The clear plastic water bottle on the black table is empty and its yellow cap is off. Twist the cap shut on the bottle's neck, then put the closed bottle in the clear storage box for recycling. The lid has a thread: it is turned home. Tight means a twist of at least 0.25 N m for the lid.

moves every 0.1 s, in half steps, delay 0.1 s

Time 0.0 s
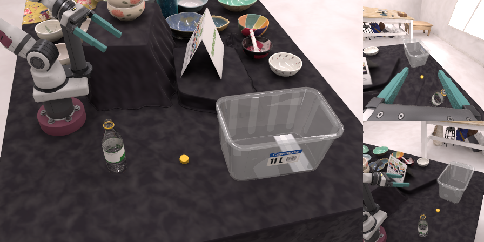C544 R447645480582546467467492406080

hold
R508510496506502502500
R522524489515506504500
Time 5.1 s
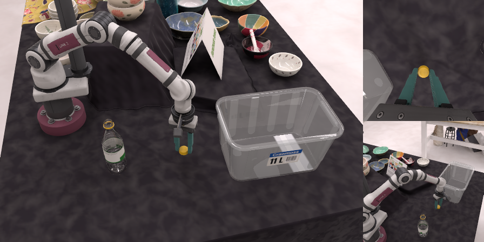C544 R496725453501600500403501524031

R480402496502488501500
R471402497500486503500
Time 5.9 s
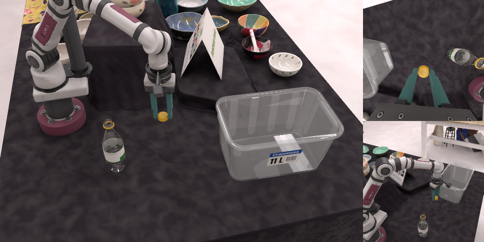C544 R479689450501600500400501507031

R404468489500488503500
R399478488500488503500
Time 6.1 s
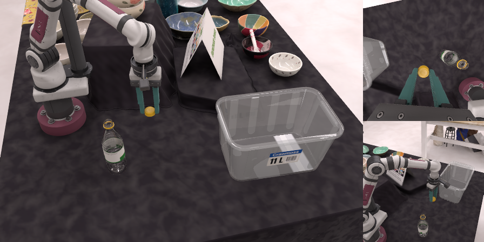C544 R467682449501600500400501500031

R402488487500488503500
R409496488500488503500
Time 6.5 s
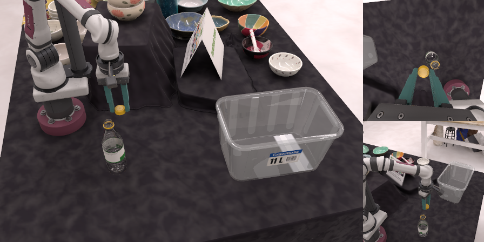C544 R447680446502600500400502491031

R470504496
R490506500
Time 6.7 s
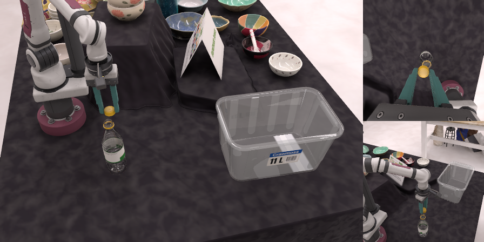C544 R442681445500600500401500489031

R498504499
hold
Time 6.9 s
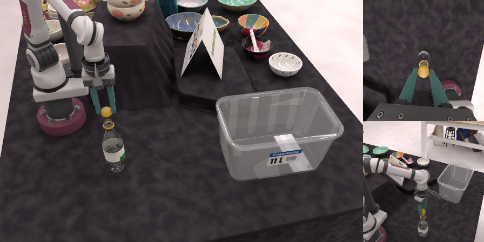C544 R442681445500600500401500489031

hold
hold
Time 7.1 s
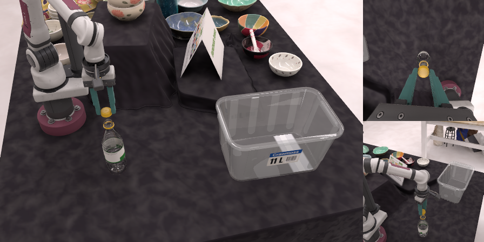C544 R442681445500600500401500489031

R500514500
R498528499
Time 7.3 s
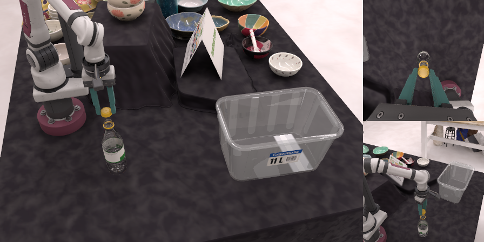C544 R442682445500600500401500489031

R498530499
R500524500
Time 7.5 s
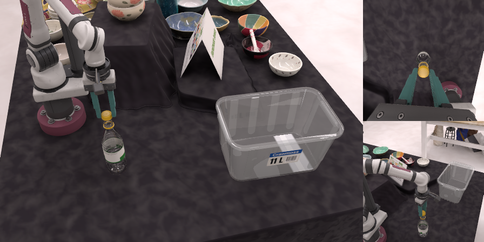C544 R441686445499600500401499489031

R500518500
R500514500
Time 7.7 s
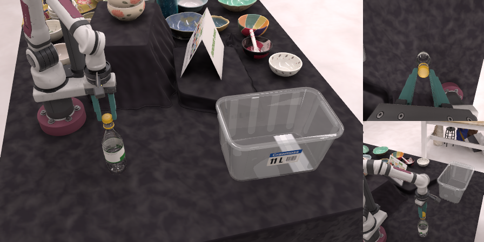C544 R441688445500600500401500489031

R501510498
R500510500
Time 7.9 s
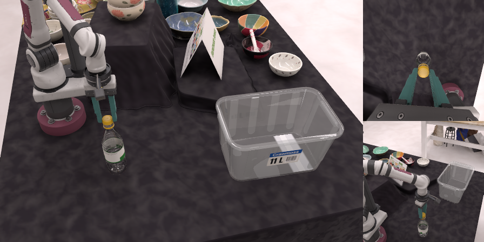C544 R441689445500600500401500489031

R500510500
R500508500
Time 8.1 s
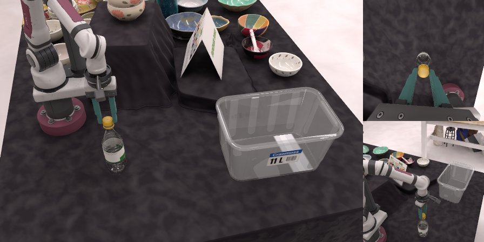C544 R441690445500600500401500489031

hold
hold
R500506500501514498500
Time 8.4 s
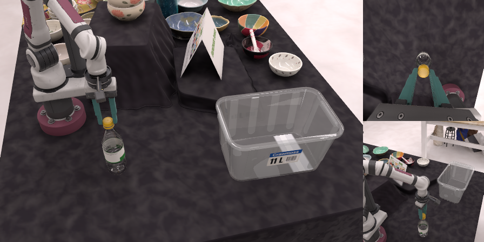C544 R441690445500600500401500489031

R500512500501540498500
R500516503500568500500
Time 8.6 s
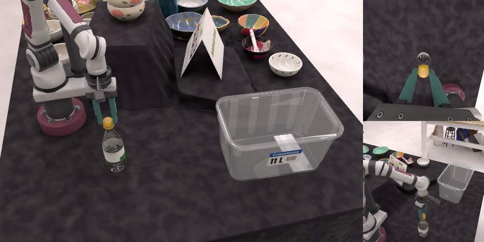C544 R441691445500600500400500497031

R500518503500592500500
R500518503500606500500
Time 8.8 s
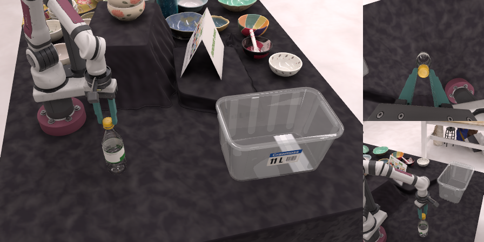C544 R441691445500600500401500517031

R499518502500612500500
R500516500501612498500
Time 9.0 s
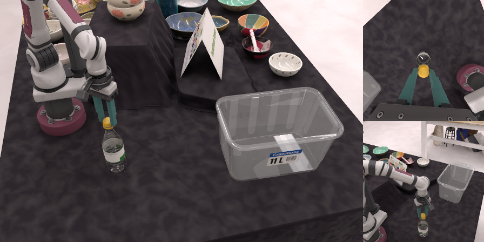C544 R442691445500600500416500554031

R500516500501610498500
R500516503500610500500
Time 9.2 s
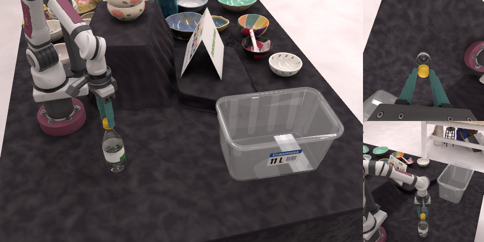C544 R441691445500600500454500589031

R500518503500610500500
R500516500500612500500
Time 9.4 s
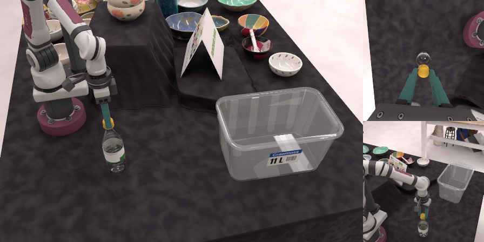C544 R442691445500600500493500600031

R500516500500612500500
R499514502500610500500
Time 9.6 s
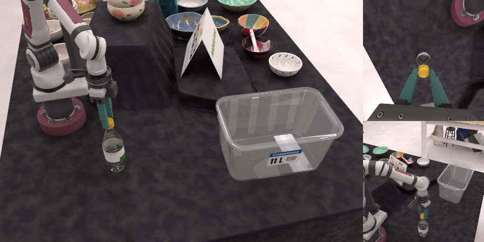C544 R442691445500600500534500594031

R499514502500610500500
R500514500501612498500
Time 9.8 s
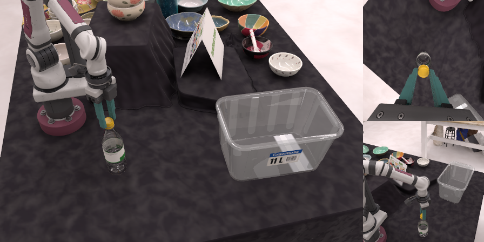C544 R442691445500600499569500572031

R500514500501612498500
R499512502500610500500
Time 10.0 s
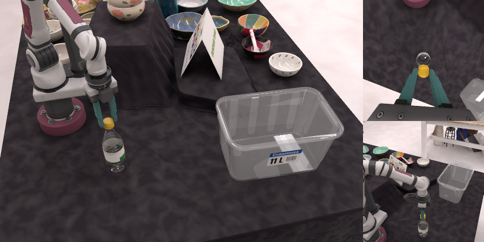C544 R441691445500600500593500538031

R499512502500610500500
R500514500501610498500
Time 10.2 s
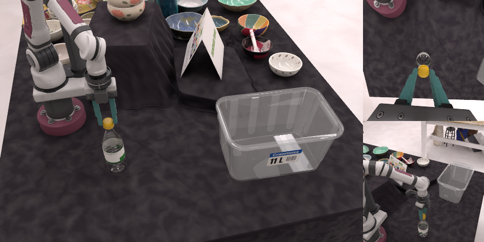C544 R441691445500600499600500498031

R500514500501610498500
R500512503500610500500
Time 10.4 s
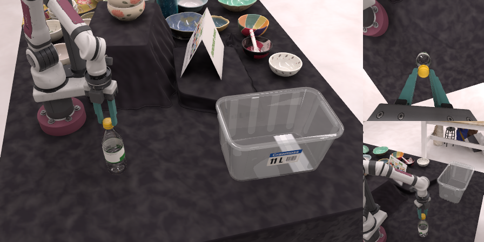C544 R441691445500600500591500458031

R499512502500610500500
R500512500501588498500
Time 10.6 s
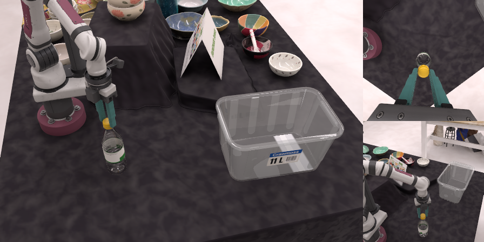C544 R441691445500600499566500425031

R500512500501544498500
hold
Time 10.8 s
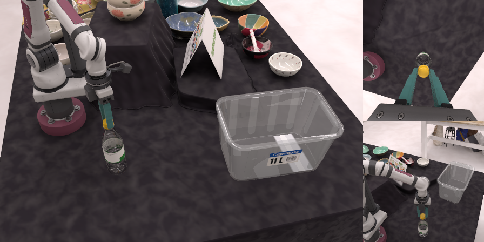C544 R441691445500600500546500411031

hold
R500506500
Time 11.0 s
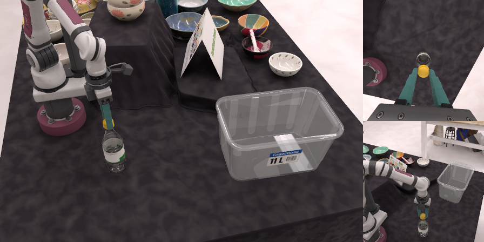C544 R441691445500600500542500409031

R500500500500500500510
R500500500500500500507
hold
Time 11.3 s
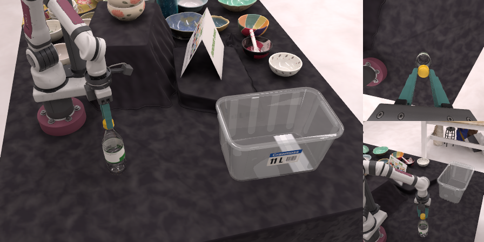C544 R441691445500600500542500409037

hold
R500496500
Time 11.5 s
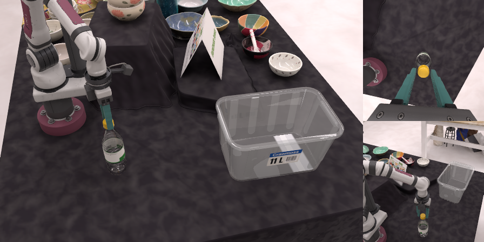C544 R441691445500600500542500409038

R500486500
R500480500
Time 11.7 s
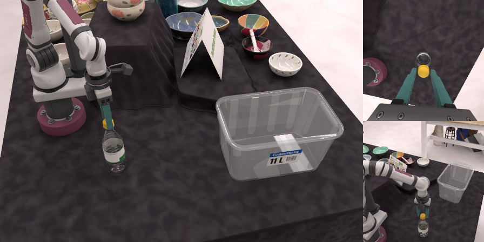C544 R441691445500600500542500409038

R500484500
hold
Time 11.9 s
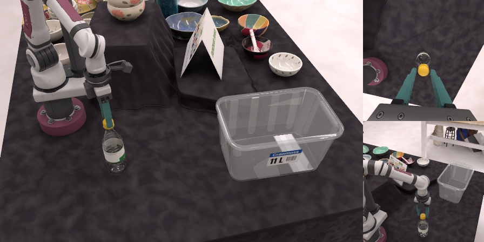C544 R441688445500600500542500409038

hold
R500500500500500500484
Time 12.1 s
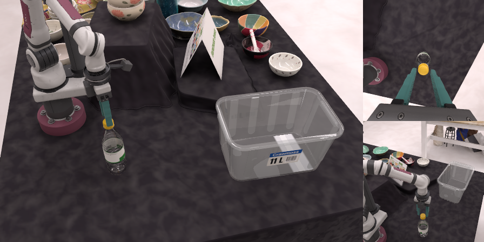C544 R441688445500600500542500409038

hold
hold
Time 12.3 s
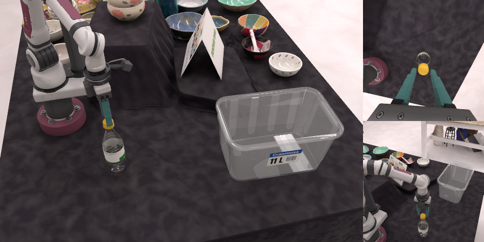C544 R441688445500600500542500409029

hold
hold
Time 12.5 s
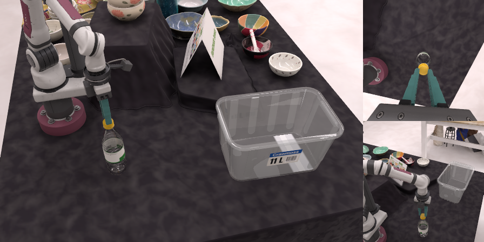C544 R441688445500600500542500409022

R500506500
R500514500
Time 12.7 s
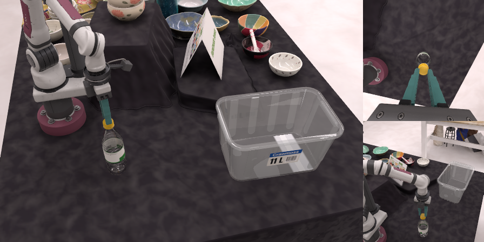C544 R441688445500600500542500409022

R499516502
R499514502
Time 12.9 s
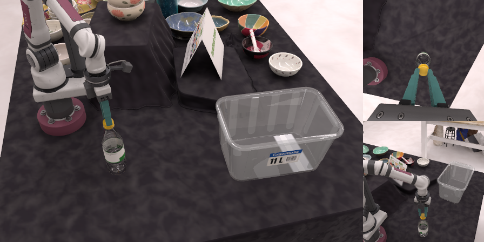C544 R441689445500600500542500409022

R499516502
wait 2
R499520502502514501500
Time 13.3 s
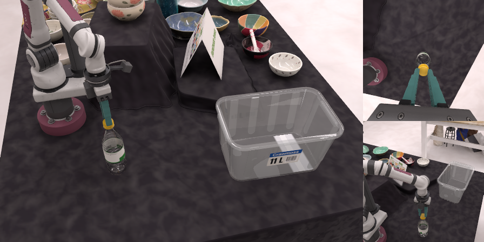C544 R441689445500600500542499409022

R499524502502532501500
R499524502502554501500
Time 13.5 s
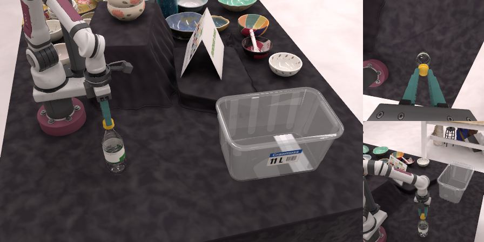C544 R441689445500600500531500405022

R499524502500572500500
R499524502500576500500
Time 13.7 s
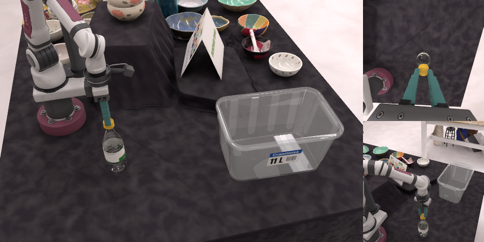C544 R442689445500600500513500401022

R497524503502572501500
R496524502502558501500
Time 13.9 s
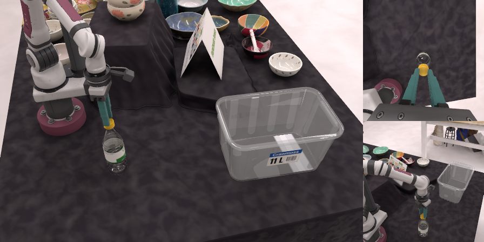C544 R442689445501600499486500401022

R497524503502544501500
R497524503502536501500
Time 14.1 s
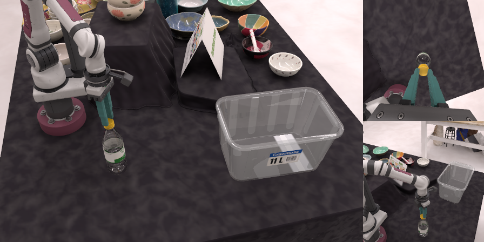C544 R442689445501600500464500407022

R499524502502532501500
R497524500502530501500
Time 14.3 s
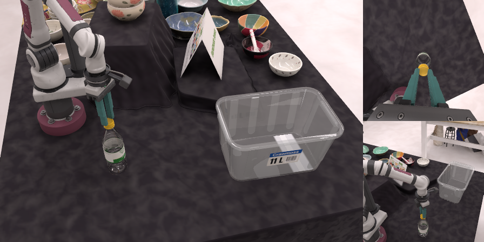C544 R442689445501600500454500411022

R496524502502528501500
R496524502502520501500
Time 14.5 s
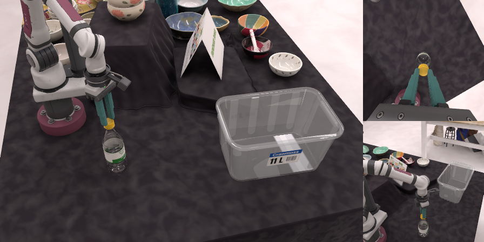C544 R442689445501600499445500416022

R497524503
hold
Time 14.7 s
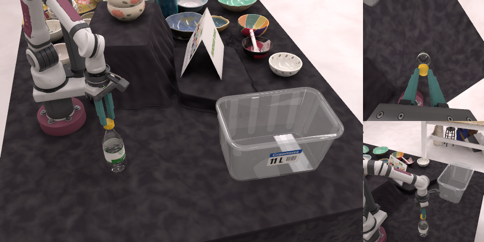C544 R442689445501600499443500418022

hold
R499510502502500501500
R500496500500500500500
